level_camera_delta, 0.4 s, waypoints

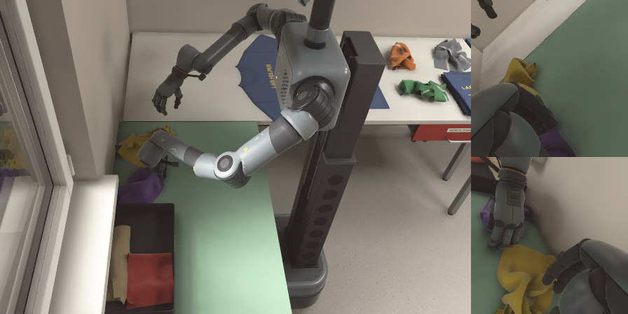R -165 1198 1409, 0 100 -1, -76 -1 -65, 40, tips 17 18 123, 26 75 125, 6 75 125, -15 75 121. L -181 1335 1203, -1 100 1, -4 1 -100, 36, tips 17 -21 124, 26 -73 125, 6 -73 125, -15 -73 121. Base. Camera 2133, 6 72 70, 100 -8 0

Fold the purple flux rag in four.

R499500500500500500499t500499500i500500500m500501500r500500500 L501504499501500500490t500495500i499506500m500505500r500504500 B500500500
